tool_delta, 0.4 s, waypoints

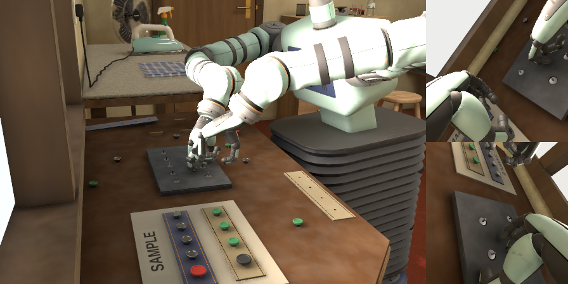R -24 381 890, 0 100 0, -57 0 -82, 31, tips 13 9 93, 13 69 93, 6 37 61. L 6 322 759, 0 100 0, 100 0 0, 11, tips 15 -23 90, 15 -56 92, 5 -37 62. Base. Camera 406, 0 34 94, 100 0 0

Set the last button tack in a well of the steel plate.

R500500497500500500505t500497502i500504501m500500501 L500500500500500500501t500500500i500501500m500500500 B500500500
